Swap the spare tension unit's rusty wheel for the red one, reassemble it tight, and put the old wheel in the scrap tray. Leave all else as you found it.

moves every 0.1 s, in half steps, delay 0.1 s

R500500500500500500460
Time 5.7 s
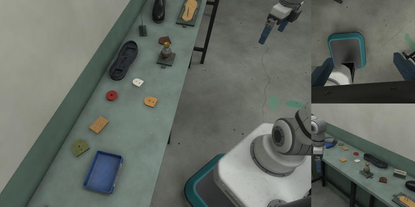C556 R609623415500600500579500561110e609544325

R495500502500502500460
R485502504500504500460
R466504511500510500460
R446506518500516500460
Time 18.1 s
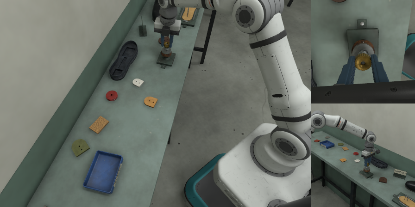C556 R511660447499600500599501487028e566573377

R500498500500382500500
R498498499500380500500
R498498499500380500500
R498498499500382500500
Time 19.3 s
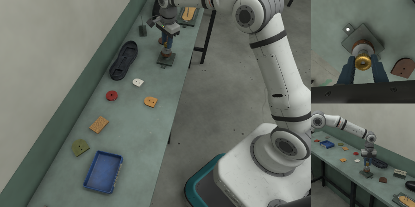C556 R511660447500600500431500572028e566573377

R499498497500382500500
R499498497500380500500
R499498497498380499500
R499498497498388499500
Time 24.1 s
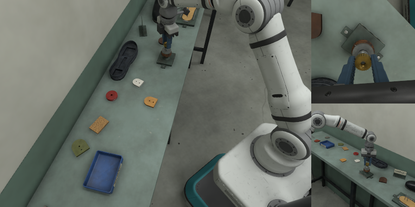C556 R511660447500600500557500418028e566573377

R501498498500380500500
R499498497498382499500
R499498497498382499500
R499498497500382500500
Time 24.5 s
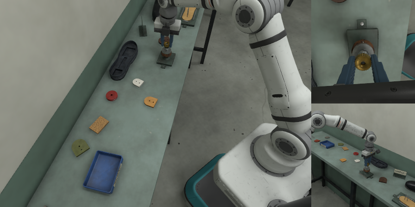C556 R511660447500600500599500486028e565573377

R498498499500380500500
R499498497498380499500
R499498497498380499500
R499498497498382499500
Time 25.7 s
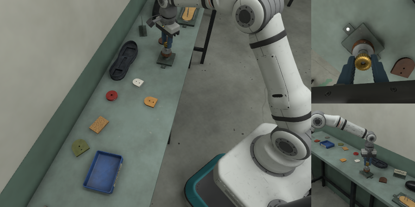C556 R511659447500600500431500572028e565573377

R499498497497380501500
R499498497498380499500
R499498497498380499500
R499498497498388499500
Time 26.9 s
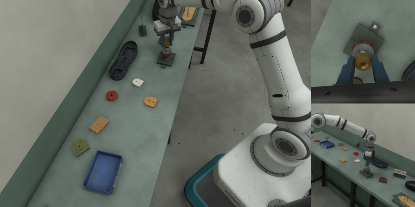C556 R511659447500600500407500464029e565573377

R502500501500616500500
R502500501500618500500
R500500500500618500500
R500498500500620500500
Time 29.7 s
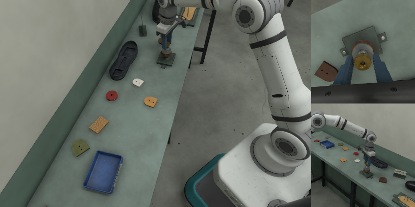C556 R511659447500600500441500420033e565573377

R500500500499442502500
R499500497500404500500
R499500497500384500500
R501500498497382501500
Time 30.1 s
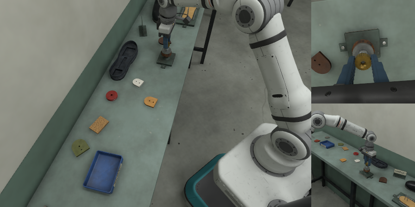C556 R511659447500600500479500402028e565573377

R501500498497380501500
R501500498498382499500
R501500498498382499500
R501500498498382499500
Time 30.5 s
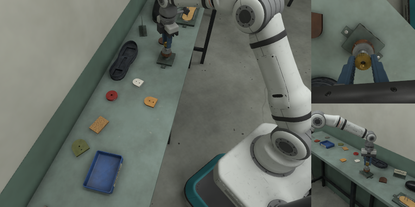C556 R511659447500600500557500418028e566573377

R501500498498380499500
R501500498498380499500
R501500498498380499500
R500500500498382499500
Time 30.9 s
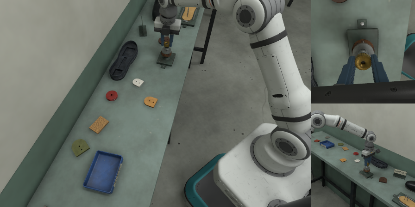C556 R511659447499600500599501487028e566573377

R498500499498382499500
R498500499498382499500
R498500499500380500500
R498500499500380500500
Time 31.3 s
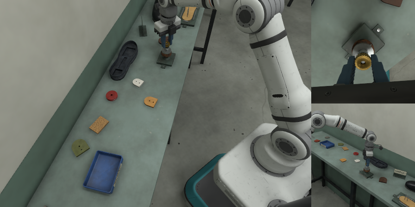C556 R511659447500600500577500563028e566573377

R498500499500380500500
R498500499500382500500
R498500499500382500500
R498500499500382500500
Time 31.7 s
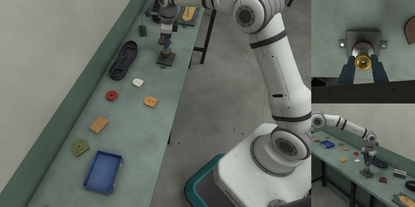C556 R511659447500600500506500600028e566573377

R499500497500380500500
R499500497500380500500
R499500497498380499500
R499500497498382499500
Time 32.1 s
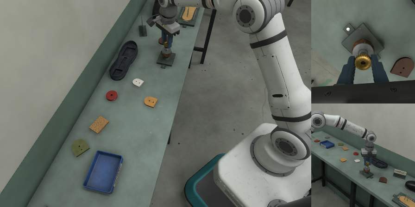C556 R511659447500600500431500572028e566573377

R499500497500382500500
R499500497500380500500
R499500497498380499500
R499500497498388499500
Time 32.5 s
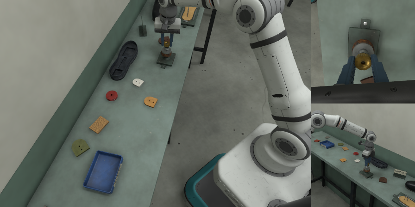C556 R511659447500600500400500498028e566573377

R499500497498428499500
R499500497500470500500
hold
hold
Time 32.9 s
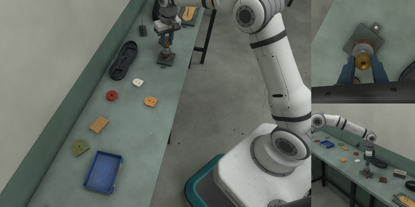C556 R511659447500600500410500457028e566573377

R500500500500500500500
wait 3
R501500498500512500510
R499500497500528500508
R499500497500564500500
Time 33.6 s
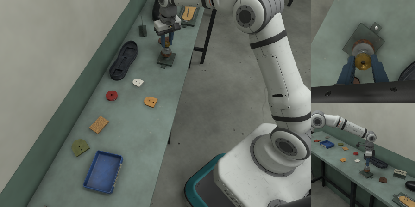C556 R511659447500600500409500459028e566573377

R500500500500596500500
R502500501500614500500
R502500501500618500500
R500498500500618500500
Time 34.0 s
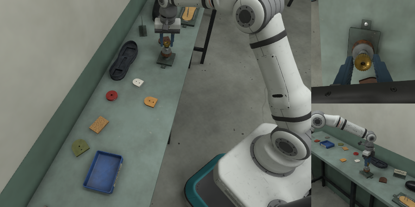C556 R511659447500600500400500505036e566573377

R500498500500620500500
R500500500500620500500
R500500500501618498500
R500500500501618498500
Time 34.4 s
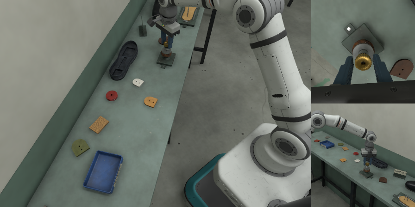C556 R511659447499600500444500583036e566573377

R498500499500618500500
R500500500500620500500
R501500498500618500500
R500500500500618500500
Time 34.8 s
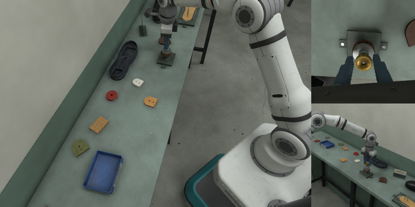C556 R511659447500600500522500597036e565574377

R500500500500618500500
R500500500500620500500
R500500500500620500500
R501498498502618501500
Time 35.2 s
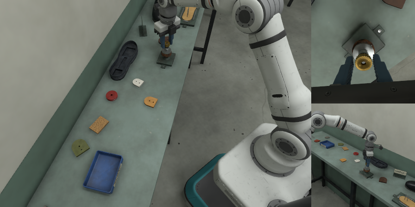C556 R511659447500600500581500559036e565574377

R500498500501618498500
R500500500500618500500
R500502500500620500500
R503500499502620501500
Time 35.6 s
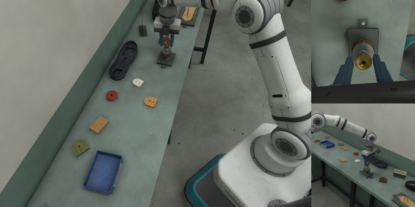C556 R511659447500600500596500471036e565574377

R501498498500618500500
R500500500500618500500
R500500500500618500500
R500500500501618498500
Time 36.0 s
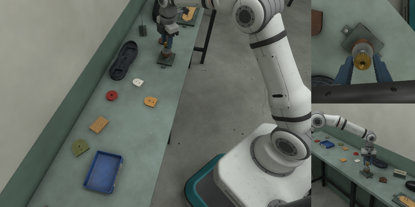C556 R511659447500600500552500415036e565573377

R500498500500618500500
R500500500502620501500
R500500500502610501484
hold
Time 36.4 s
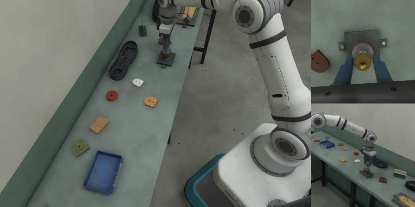C556 R511659447500600500463500407036e566573377

R500500500500504500500
R502500501500444500500
R499500497500406500500
R499498497498388499500
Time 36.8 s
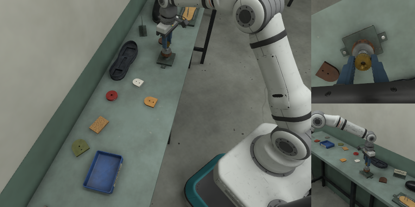C556 R511659447500600500452500412028e566573377

R501498498498384499500
R501498498500382500500
R501498498500384500500
R501498498498384499500
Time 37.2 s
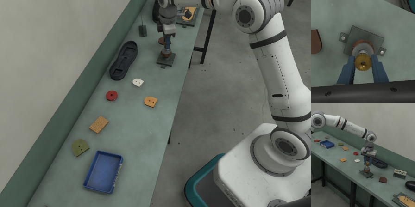C556 R511659447500600500528500404028e566573377

R501498498498384499500
R501498498498384499500
R501498498498384499500
R501498498498384499500
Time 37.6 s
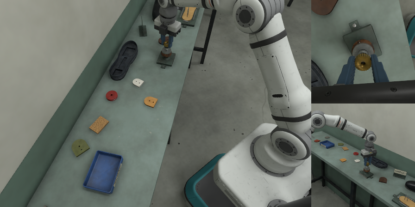C556 R511659447500600500589500454028e566573377

R500498500498382499500
R498498499498382499500
R498498499500384500500
R498498499500384500500
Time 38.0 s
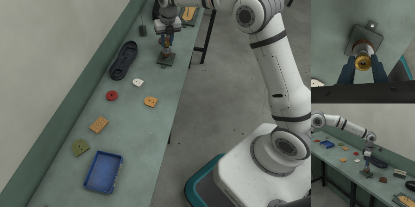C556 R511659447500600500595500532028e566573377

R498498499500384500500
R498498499500384500500
R498498499500384500500
R500498500500384500500
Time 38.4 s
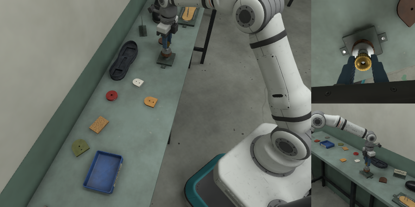C556 R511659447500600500543500590028e566573377

R500498500500390500500
R500496500500428500500
R501494498500470500500
hold
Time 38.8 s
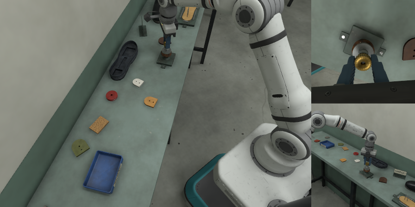C556 R511659447500600500474500597028e565573377

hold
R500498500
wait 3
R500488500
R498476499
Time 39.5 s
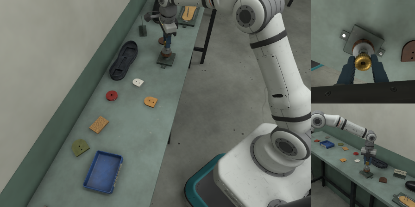C556 R511658447500600500472500596028e566573377

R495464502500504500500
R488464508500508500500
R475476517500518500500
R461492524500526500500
